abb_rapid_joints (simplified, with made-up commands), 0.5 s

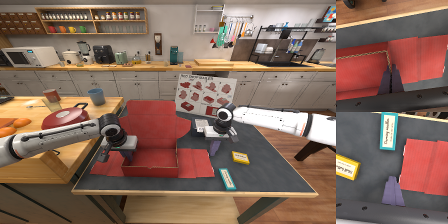R joints 89 39 -104 83 91 -75 47, 523 -232 12, 0 0 -100, 4 100 0, 0. L joints 76 44 -87 105 69 -81 60, 485 190 23, 18 -1 -98, 3 100 0, 2. Torso joints 396. Base. Head 0 34. Camera 157 0 521, 83 0 -56, 0 -100 0
T_ROB_R: MoveAbsJ [88.9,39.0,-104.5,83.4,91.1,-74.8,46.7], v10, fine, tool0;
T_ROB_R: g_MoveTo 0.0;
T_ROB_L: MoveAbsJ [75.8,44.4,-86.9,105.4,69.5,-81.0,60.4], v10, fine, tool0;
T_ROB_L: g_MoveTo 2.3;
Set_torso [395.8];
Set_base [0.0,0.0,0.0];
Set_head [-0.1,34.4];

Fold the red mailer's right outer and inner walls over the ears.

T_ROB_R: MoveAbsJ [90.2,40.5,-101.7,85.5,93.1,-75.1,46.9], v60, fine, tool0;
T_ROB_L: MoveAbsJ [75.6,44.3,-87.1,105.4,69.3,-80.8,60.5], v10, fine, tool0;
T_ROB_L: g_MoveTo 0.2;
Set_base [0.0,0.1,0.0];
